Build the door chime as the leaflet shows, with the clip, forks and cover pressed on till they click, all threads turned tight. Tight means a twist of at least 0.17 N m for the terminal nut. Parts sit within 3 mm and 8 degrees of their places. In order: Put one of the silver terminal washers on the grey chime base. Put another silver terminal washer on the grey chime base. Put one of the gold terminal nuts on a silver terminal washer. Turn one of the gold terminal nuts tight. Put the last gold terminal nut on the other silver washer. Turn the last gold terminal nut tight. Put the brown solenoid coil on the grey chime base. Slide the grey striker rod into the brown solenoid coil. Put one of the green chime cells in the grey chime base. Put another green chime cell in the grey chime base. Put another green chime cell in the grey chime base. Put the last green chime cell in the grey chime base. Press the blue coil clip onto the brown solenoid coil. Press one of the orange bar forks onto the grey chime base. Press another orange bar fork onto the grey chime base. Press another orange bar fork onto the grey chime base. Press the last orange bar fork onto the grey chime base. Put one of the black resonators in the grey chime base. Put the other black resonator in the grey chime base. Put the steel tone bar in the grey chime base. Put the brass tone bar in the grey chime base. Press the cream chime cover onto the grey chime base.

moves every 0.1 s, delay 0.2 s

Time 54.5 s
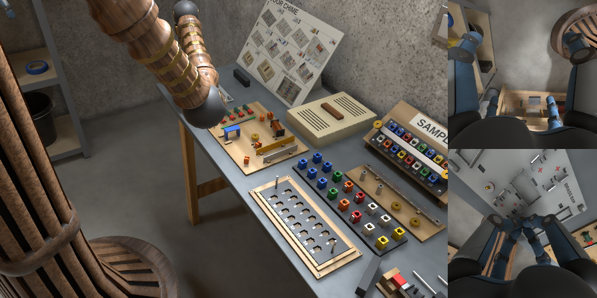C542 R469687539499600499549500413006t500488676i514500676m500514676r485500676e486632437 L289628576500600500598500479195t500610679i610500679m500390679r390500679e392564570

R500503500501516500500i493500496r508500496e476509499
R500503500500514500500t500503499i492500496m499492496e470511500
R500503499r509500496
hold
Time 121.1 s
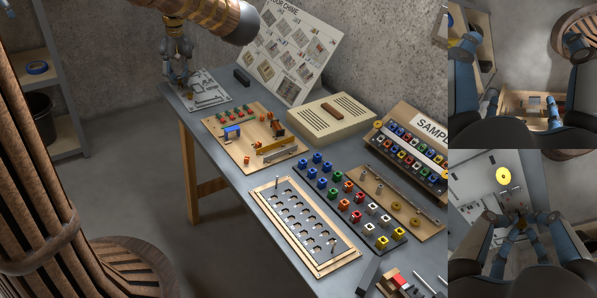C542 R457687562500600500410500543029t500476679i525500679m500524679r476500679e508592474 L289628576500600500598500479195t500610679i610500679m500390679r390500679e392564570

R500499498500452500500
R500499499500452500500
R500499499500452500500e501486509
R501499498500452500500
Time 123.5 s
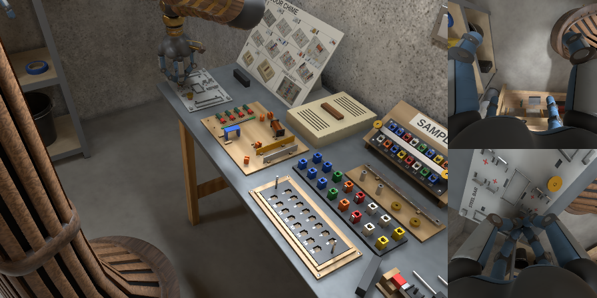C542 R456687562500600500400500492007t500487675i515499676m500514675r486499676e509590476 L289628576500600500598500479195t500610679i610500679m500390679r390500679e392564570

R501504498500550500500t500505497i488501493m500489494r512500493
R500504498500551500500i487501492m500488493r513500492e490517494
R500504498500552500500t500506496i486501492m500487492r514500492e490516495
R500504498500552500500t500507496i485501491r515500491e488518494
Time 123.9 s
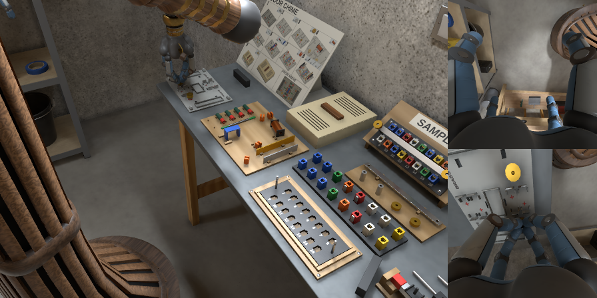C542 R457687562500600500416500554007t500488675i515499676m500514676r486500676e507595473 L289628576500600500598500479195t500610679i610500679m500390679r390500679e392564570

R500504498500551500500e487519493
R500504498500551500500i486501492r514500492e486518493
R500504497500552500500e485518493
R500504497500552500500t500506496e485518493
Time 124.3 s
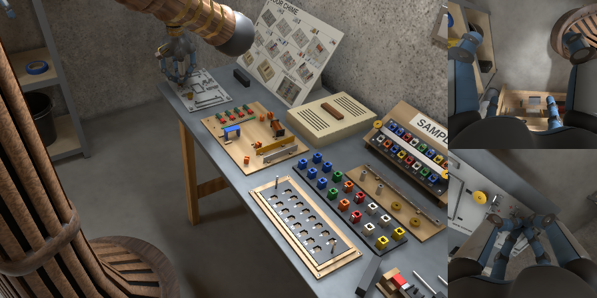C542 R457687562500600500488500599006t500488675i515499676m500514676r486500676e502604469 L289628576500600500598500479195t500610679i610500679m500390679r390500679e392564570

R500504498500551500500e484518494
R500504498500551500500i487501492m500488493r513500492e483517494
R499504498500552500500e483516494
R499504498500553500500t500507496i485501491m500487492r515501491e482516494
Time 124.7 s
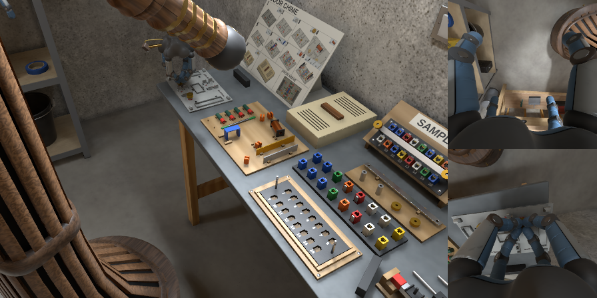C542 R457687562500600500561500579006t500487675i515499676m500513676r486499676e496612466 L289628576500600500598500479195t500610679i610500679m500390679r390500679e392564570

R499504498500553500500e481516494
R499504498500554500500t500508495m500486491e481514494
R499504498500554500500e481513495
R499503498500553500500t500507496e481513495
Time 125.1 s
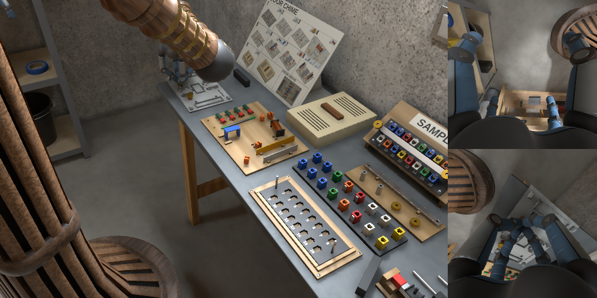C542 R457687562500600499598500521006t500488675i514499676m500514676r486499676e491617464 L289628576500600500598500479195t500610679i610500679m500390679r390500679e392564570

R499503498500552499500
R499503498500552499500e483510497
R499503498501552500500m500487492
R500503498501544500500
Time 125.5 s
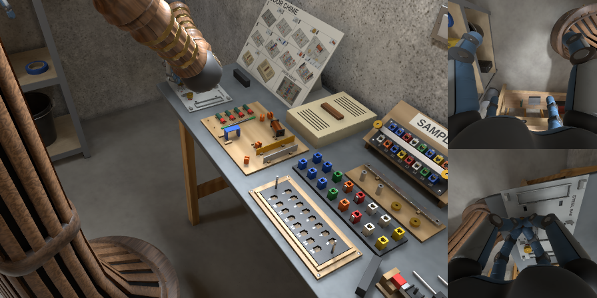C542 R457687562500600499577500436006t500488675i515499676m500514676r486500676e481624461 L289628576500600500598500479195t500610679i610500679m500390679r390500679e392565570

R500503498500523500500i486501492
R500503499500507499500r514500492
hold
R500503499500500500500
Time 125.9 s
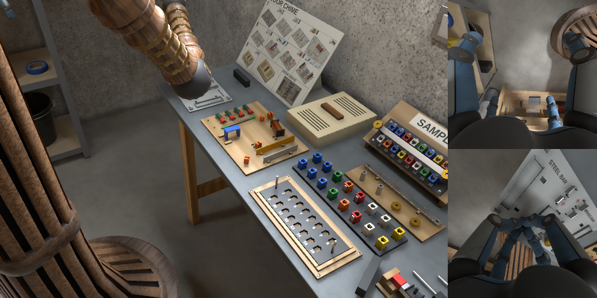C542 R457687562499600500537500407006t500488675i514499676m500514676r486500676e477626460 L289628576500600500598500479195t500610679i610500679m500390679r390500679e392565570

hold
R500501499t500506496i487501492m500488492
R500499498t500505497i488501493m500489493r512500493
Rt500499499i495501496m500496497r505500496
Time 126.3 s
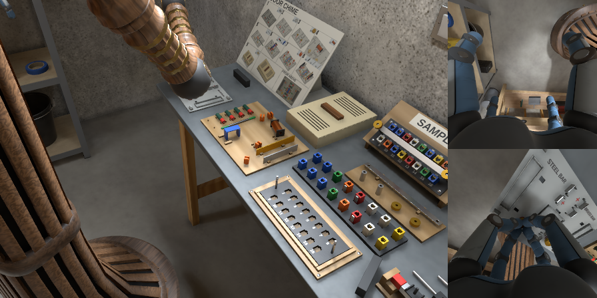C542 R457687562500600500536500407006t500488675i514499676m500514676r486500676e477626460 L289628576500600500598500479195t500610679i610500679m500390679r390500679e393565570

Rt500492502i505501501m500506501r495501501
Rt500489504i510501503m500511504r490501503
Rt500490504i510501504r489501504
R500499499i506500502r494500502
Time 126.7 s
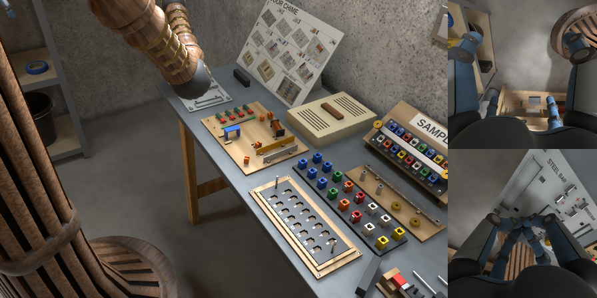C542 R457687562500600500536500407009t500485675i515499675m500514675r485499675e477626460 L289628576500600500598500479195t500610679i610500679m500390679r390500679e392565570

R500499499500492500500m500502500
R500499500500471500500
R500499500500455500500e516488507
R501498499500449500500
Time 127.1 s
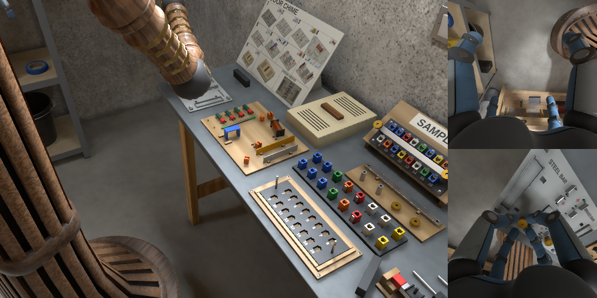C542 R457687562500600500541500409029t500476679i524500679m500524679r476500679e477626460 L289628576500600500598500479195t500610679i610500679m500390679r390500679e392565570

R501498499500448500500
R500499499500449501500e518487508
R500499499500449501500
R501498499500449500500e517484509
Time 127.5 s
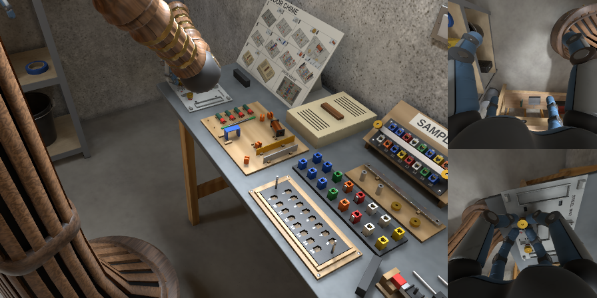C542 R456687563500600500592500460029t500475679i524500679m500524679r476500679e483622462 L289628576500600500598500479195t500610679i610500679m500390679r390500679e392564570

R501499499500448500500
R501499499500448501500e516483509
R500499498500449501500
R501498499500449500500e515482510
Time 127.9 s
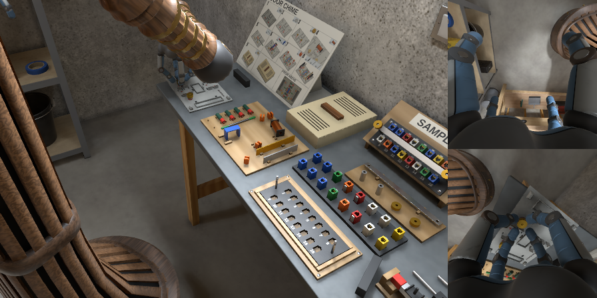C542 R456687563501600500589500547029t500475679i524500679m500524679r476500679e493614465 L289628576500600500598500479195t500610679i610500679m500390679r390500679e392564570

R500499499500449500500
R501499499499449500500
R500499498499448501500e512481511
R500498498500448501500
